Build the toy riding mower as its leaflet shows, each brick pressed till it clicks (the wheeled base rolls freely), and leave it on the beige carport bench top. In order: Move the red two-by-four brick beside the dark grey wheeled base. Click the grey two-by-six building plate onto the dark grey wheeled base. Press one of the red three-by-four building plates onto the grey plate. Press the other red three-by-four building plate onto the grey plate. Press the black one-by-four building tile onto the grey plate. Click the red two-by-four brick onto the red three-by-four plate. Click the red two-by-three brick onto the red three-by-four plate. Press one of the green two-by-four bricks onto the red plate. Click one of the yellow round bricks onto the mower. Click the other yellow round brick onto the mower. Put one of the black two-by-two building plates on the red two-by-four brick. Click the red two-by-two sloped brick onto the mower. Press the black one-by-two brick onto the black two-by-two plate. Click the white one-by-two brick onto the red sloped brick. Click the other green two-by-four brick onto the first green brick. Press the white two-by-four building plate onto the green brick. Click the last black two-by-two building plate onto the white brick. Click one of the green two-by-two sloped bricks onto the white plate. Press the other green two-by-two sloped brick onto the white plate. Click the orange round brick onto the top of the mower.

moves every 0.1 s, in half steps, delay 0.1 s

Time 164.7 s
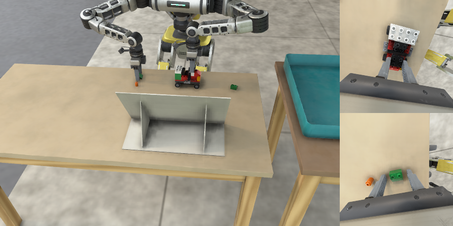C540 R452733605500600500510500599056e391666641 L522714589500600500516500599031e592646577

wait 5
L500502500
L500504500
L500504500
L500504500
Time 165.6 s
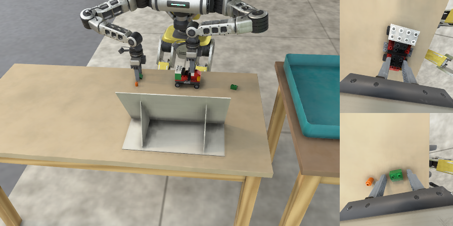C540 R452733605500600500510500599056e391666641 L522714589500600500516500599031e592646577

L500504500
L500506500
L500512500
L500516500e498502499
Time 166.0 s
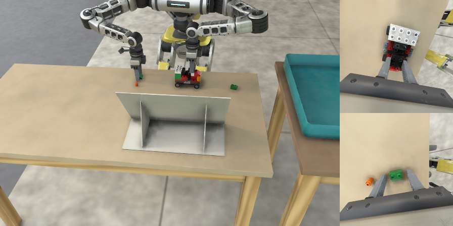C540 R452733605500600500510500599056e391666641 L522715589500600499516501599031e592647577

hold
hold
hold
hold
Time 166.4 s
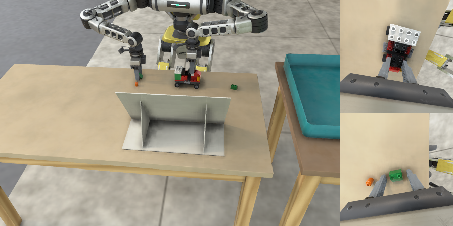C540 R452733605500600500510500599056e391666641 L522715589500600499516501599031e592646577

hold
L502506499
R500500500500500500460 L502502499502500499515
R500500500500500500460 L502500499502500499511
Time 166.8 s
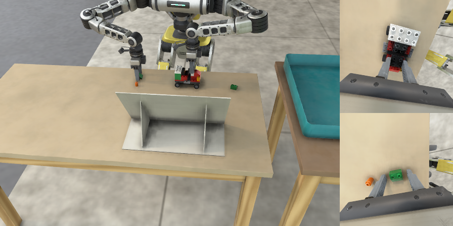C540 R452733605500600500510500599053e391666641 L522715589500600500516500599040e592646577

R500500500500500500460
R500500500500500500490
R502496499500494500490 L506496498
R512470497500468500490 L535472493500504500500
